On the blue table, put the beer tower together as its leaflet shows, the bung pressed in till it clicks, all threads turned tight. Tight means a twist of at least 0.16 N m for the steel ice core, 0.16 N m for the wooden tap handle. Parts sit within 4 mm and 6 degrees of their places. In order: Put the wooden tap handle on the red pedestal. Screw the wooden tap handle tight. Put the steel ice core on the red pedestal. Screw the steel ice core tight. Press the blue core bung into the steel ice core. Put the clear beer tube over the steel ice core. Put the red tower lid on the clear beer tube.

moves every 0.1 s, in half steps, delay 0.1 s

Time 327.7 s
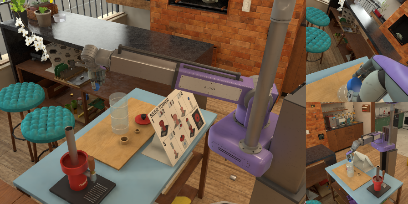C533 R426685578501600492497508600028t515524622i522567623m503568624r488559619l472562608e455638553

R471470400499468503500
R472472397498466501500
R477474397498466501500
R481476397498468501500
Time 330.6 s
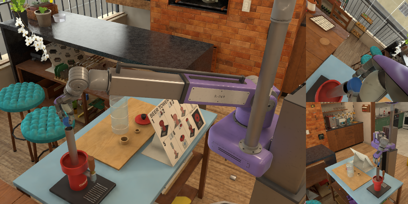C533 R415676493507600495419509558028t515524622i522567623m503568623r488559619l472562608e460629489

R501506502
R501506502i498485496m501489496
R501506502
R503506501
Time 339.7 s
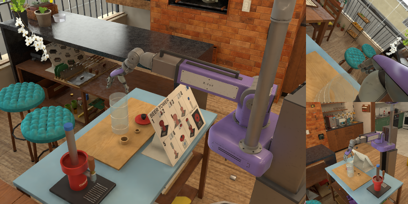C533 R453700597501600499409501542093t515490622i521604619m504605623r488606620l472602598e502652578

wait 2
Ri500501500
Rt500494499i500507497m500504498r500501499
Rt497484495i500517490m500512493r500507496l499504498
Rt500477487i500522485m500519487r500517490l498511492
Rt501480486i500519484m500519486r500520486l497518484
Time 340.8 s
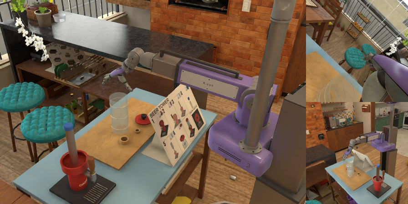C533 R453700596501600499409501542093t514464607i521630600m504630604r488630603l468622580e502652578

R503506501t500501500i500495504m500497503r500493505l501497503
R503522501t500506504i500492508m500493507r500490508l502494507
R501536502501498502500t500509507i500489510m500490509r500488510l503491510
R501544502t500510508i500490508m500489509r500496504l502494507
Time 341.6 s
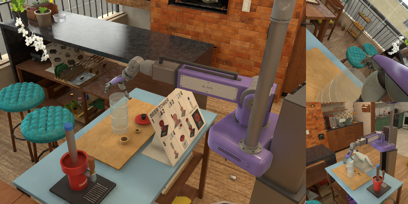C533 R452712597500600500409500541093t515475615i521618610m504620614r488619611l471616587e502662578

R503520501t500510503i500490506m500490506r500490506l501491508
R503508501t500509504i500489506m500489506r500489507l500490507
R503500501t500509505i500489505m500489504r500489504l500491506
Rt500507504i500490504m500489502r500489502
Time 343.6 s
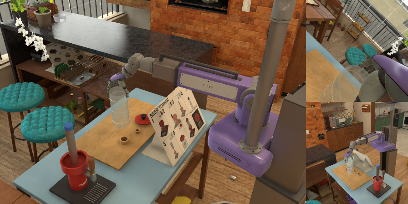C533 R452707597500600500409500541093t515490622i522602620m503597623r488593619l473592603e502658578

R498472492
R490446483500498500500r500497500
R478428469500496500500
R468414456500496500500
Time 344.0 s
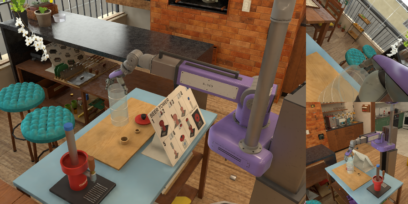C533 R450700594500600500408500540093t515490622i522602620m503597623r488593620l472592603e501653577

R465410447498496501500
R464412442498494501500i498479504m502487500r500496501
R463414440498494501500
R464416438498494501500
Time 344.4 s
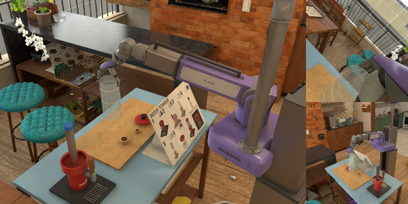C533 R442681582500600499407500537093t515490622i521602620m504597623r487593620l472592603e494638569

R464418433
R465420432498496501500r501498500
R467420431499494503500
R468420428499494503500
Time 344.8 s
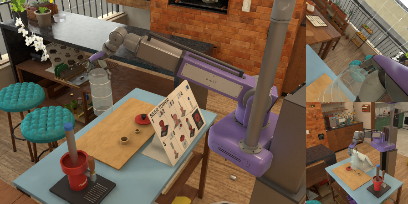C533 R433664567500600499406500533093t515489621i521602620m504597623r488593620l472592603e486623558

R470424425498494501500
R469426423498494501500
R471424422498494501500
R473428422
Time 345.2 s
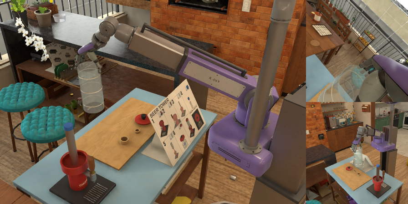C533 R426648551499600498404500529093t515489621i521602620m504597623r488593620l472592603e478609546

R476430419498496501500
R476430416498494501500
R480432414498494501500
R480434411498494501500
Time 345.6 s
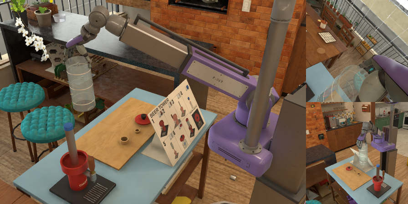C533 R420633532499600498403500526093t515489621i521602620m504597623r488593620l472592603e472596532

R484442409498494501500
R486444408498494501500
R488452404
R489464401498496501500i498480504r500496500
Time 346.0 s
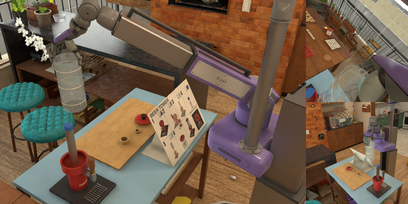C533 R416621512499600497402500522093t515489621i521602620m504597623r488593620l472592603e467584516

R492488411498494501500
R496512429
R501530455498496501500
R501538478
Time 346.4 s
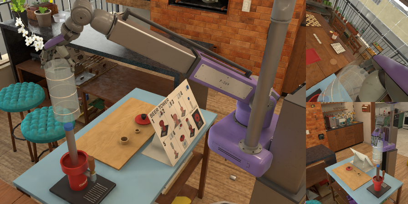C533 R414621494499600497402500519093t515489621i521602620m504597623r488593619l472592603e465582500

R502524496
R503506501
hold
hold
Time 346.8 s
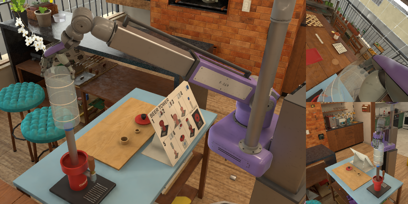C533 R414626492499600496402499518093t515489621i521602620m504597623r488593619l472592603e465587498

R504516502
R502542503
R502564503
R502576503
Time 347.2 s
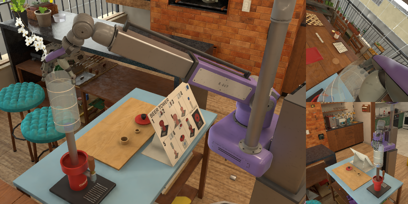C533 R414632493499600496402499518093t515489621i521602620m504597623r488593619l472592603e465591498

R503582501
R503584501i498481504m501488500r501495501
R503586501
R504584502
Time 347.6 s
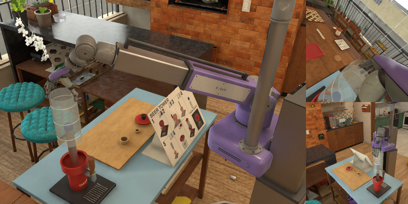C533 R414651493499600496402499518093t515489621i521602620m504597623r488592620l472592603e466608498

R504584502r501497500
R503578501
R503562501
R503542501
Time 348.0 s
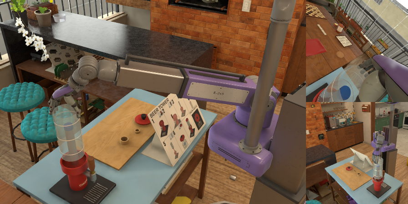C533 R414670493499600496402499518093t515489621i521602620m504597623r488593620l472592603e467624498

R503520501
hold
hold
hold
R504498502
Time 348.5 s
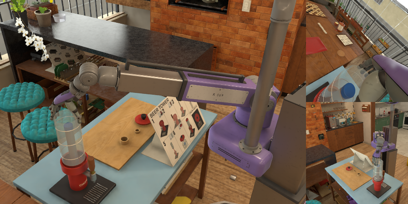C533 R414674493499600496402499518093t515489621i521602620m504597623r488593620l472592603e467630498

R504500502t501534502i498482504r500496501
R504502502
R504504502
R503504501
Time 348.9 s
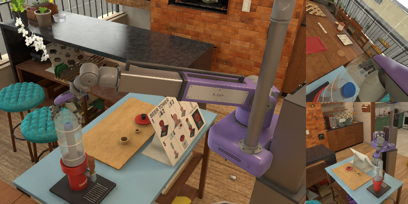C533 R414675493499600496402499518093t515489621i521601620m504597623r488592620l472592603e467630499

R503504501r501498500
R503506501
R501508502
R501508502
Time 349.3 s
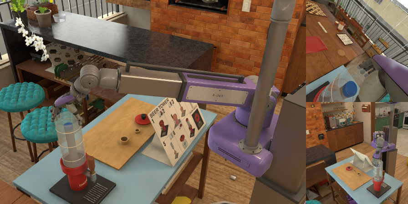C533 R414677493499600496402499518093t515489621i521601620m504596623r488593620l472592603e467632499

R503506501
R503506501
R503506501
R503506501
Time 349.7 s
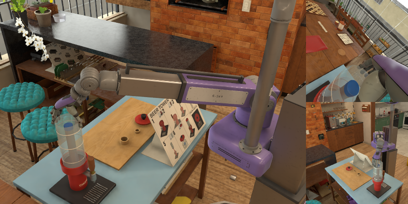C533 R414680493499600496402499518093t515489621i521601620m504596623r488593620l472592603e467634499

R503506501
R503506501
R503506501
R503508501
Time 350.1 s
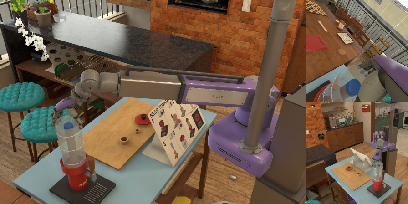C533 R414682493499600496402499518093t515489621i521601620m504596623r488593620l472592603e467636499

R503508501t499534502i498483504r500497500
R501496502
hold
hold
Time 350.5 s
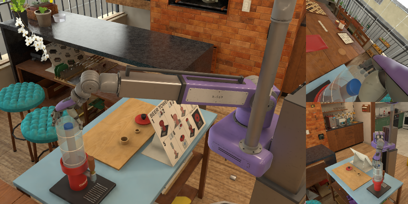C533 R414682493499600496402499518093t515489621i521601620m504597623r488592620l472592603e467637498

hold
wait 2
R504498502t500522502i499489502m501492500
Rt500505501i500498501m500498500r500499500
Rt500499500i500501500m500501500r500501500
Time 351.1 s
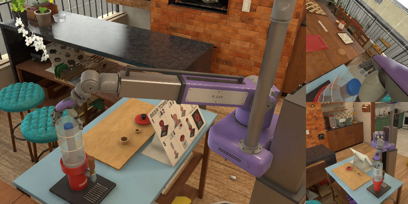C533 R414682493498600496402499518093t515489621i521602620m504597623r488593620l472592603e467637499

Rt500499499l500501499
Rt499499499m500501500r500501500l500502499
Rt499499499i499500500r500502500
Rt499497497i500503498m500504500r500504500l500505498
Rt504492495i500509495m500510498r500510500l500510495
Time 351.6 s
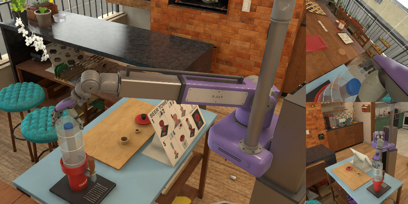C533 R414682493499600496402499518093t515486620i521604619m504599623r488594620l472594602e467637499

Rt500490495i500512492m500516494r500514497l500513493
Rt497489496i500513491m500516492r500520492l499514490
Rt498494498i500505496r500515492
Rt500499500r500509495
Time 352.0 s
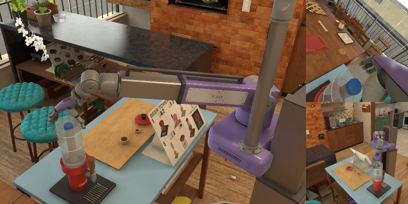C533 R414682493499600496402499518093t515476615i521615612m503613618r488609617l472607595e467637499

Rt501502501r500503498l500503497
Rt501503501
Rt500502500l500501499
hold
R501490502
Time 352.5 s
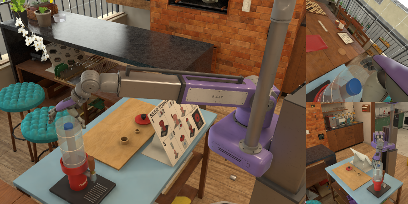C533 R414682493499600496402499518093t515477615i521617611m503618615r487618612l472614589e467637499

R501468502
R502454503
R504464510
R503486524500498500500
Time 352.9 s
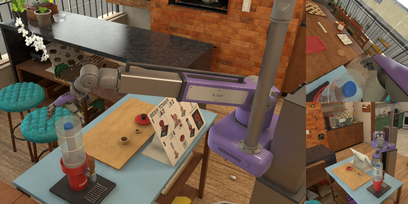C533 R414676493499600496402499518093t514477615i521616611m503618615r487618612l472613589e467632499

R502512553500496500500
R502530579501494497500t501503501i500498502m501497502r500497502l500498502
R500538596501492497500t501506503i500494504m501494504r500493504l500495505
R499540602499488498500t501509505i500491506m500491506r500490506l500492507
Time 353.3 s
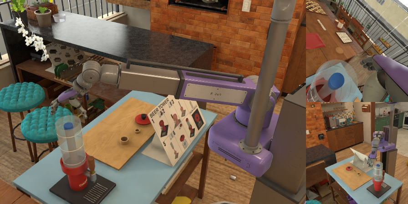C533 R414680506500600496401501515093t514478616i521616612m504617616r488617613l472612590e467633508

R501538605500486500500t500511505i500489506m500489506r500489506l500490507
R507538606502486499500t500507503i500489505m500489504r500489504l500491506
R510538604502484499500t500504502i500490504m500489502r500489502l500491505
R512538603501480497500t500503501i500491503m500490501r500490501l500493504
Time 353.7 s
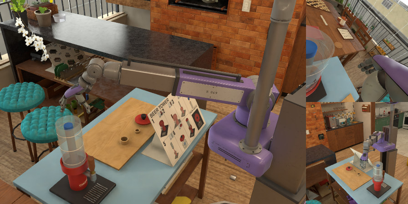C533 R414689529501600497400502504093t515489621i521603619m504604622r488603619l471601598e467641530

R516536603501478497500t500505500m500490500r500491500l501495503
R522536601502478499500t500508500i500495501m500490500r500490500
R530538602502474499500t500508500m500489500r500489500l500496502
R535536598502472499500t500508500m500489500r500489500l500494502
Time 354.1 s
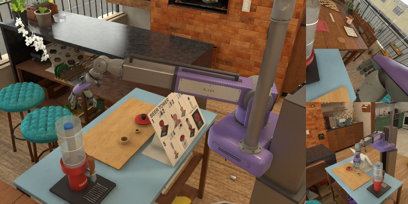C533 R418697551503600498401503487083t515496622i521595621m504592623r488591620l472595602e468648553

R541536597502470499500t500508500i500497501m500495500r500496500l500492503
R548536593501468497500t500510500i500494501m500495500r500496500l500491503
R553536590501466497500t500511500i500491501l500494502
R560538585502464499500t500510500i500490501l500499500
